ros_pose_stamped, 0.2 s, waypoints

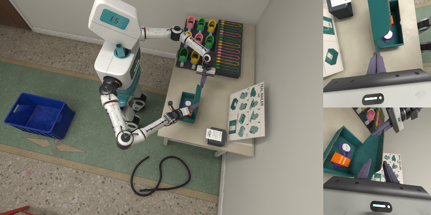R 584 -102 1014, 58 70 -42, 59 0 81, 45. L 616 114 948, 5 -30 -95, -100 1 -5, 2. Base. Camera 461 -688 2159, -8 41 -91, 97 24 2
right_pose: {position: {x: 0.5842, y: -0.1020, z: 1.0137}, orientation: {x: 0.464, y: 0.703, z: 0.535, w: 0.062}}
right_gripper: {position: 0.0452}
left_pose: {position: {x: 0.6157, y: 0.1140, z: 0.9478}, orientation: {x: 0.692, y: -0.704, z: 0.127, w: 0.090}}
left_gripper: {position: 0.0019}
base: {forward: 0.0000, left: 0.0000, turn_left: 0.000}

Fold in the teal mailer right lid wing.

right_pose: {position: {x: 0.5805, y: -0.1095, z: 1.0228}, orientation: {x: 0.491, y: 0.705, z: 0.511, w: 0.021}}
left_pose: {position: {x: 0.6157, y: 0.1142, z: 0.9479}, orientation: {x: 0.692, y: -0.705, z: 0.129, w: 0.090}}
left_gripper: {position: 0.0001}
